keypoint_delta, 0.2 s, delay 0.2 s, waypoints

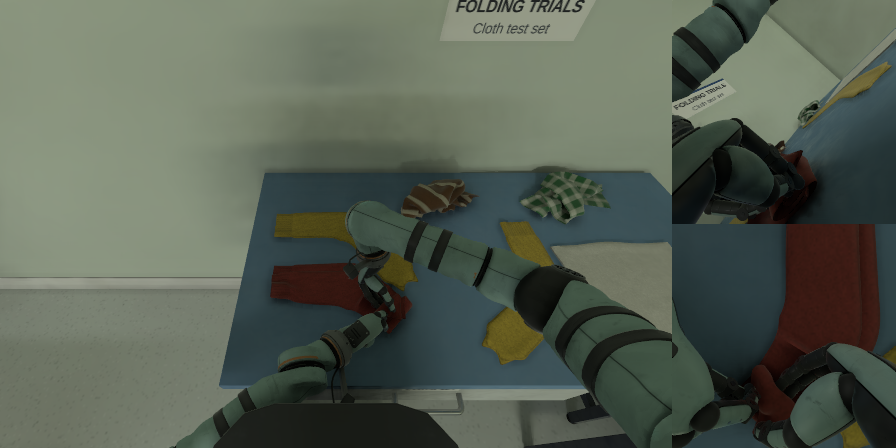R 101 603 266, 51 58 -63, -37 81 45, 33, tips 13 17 105, 18 61 105, 4 64 105. L 97 621 230, 48 79 38, -61 61 -50, 0, tips 11 -41 102, 17 -36 103, 3 -39 105. Base. Head 0 48. Camera 1444, 0 78 63, 100 0 0

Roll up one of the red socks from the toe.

R497494504499504502502497498t500500500i500500500m500497500 L500501499497502500503496504t508469479i497521485m501513492 B500500500
